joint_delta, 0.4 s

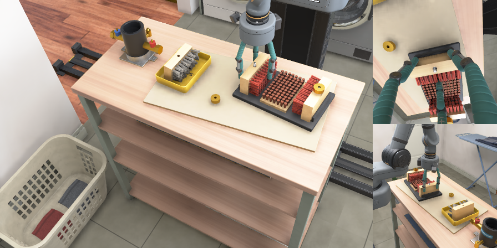R joints 5 -15 18 146 -4 19 -109, 431 26 79, 0 1 -100, -92 -40 0, 87. Torso joints 809. Base. Camera 1274 371 961, -49 -38 -78, -50 86 -10

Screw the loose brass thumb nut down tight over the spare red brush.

R501499490499497512497512 B500500500
